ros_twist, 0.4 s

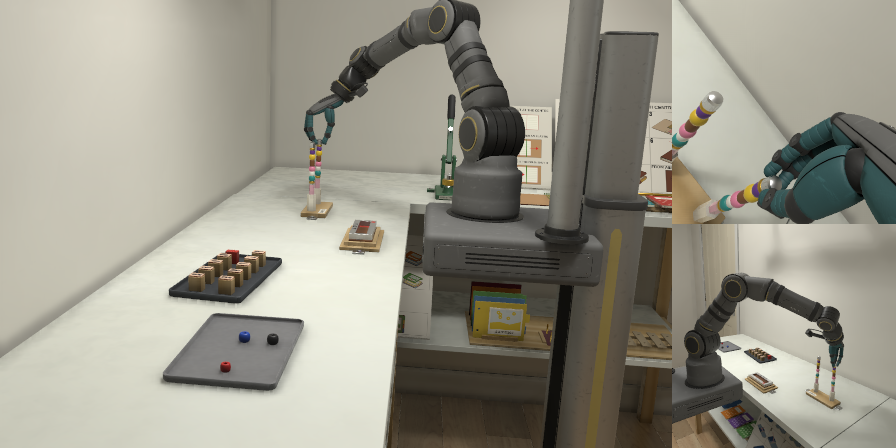R 444 -333 973, 0 0 -100, 99 16 0, 8, tips 12 28 105, 20 49 106, 6 48 106. Base. Camera 181 1403 1174, 12 -97 -23, -99 -13 3

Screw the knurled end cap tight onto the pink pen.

twist: {linear: {x: 0.000, y: 0.006, z: -0.004}, angular: {x: 0.00, y: 0.03, z: -1.59}}
gripper: {position: 0.000}
thumb: {thumb_x: 0.006, thumb_y: 0.031, thumb_z: -0.013}
index: {index_x: -0.004, index_y: -0.008, index_z: -0.006}
middle: {middle_x: -0.003, middle_y: -0.011, middle_z: -0.010}
cmd_vel: {linear: {x: 0.000, y: 0.000}, angular: {z: 0.000}}
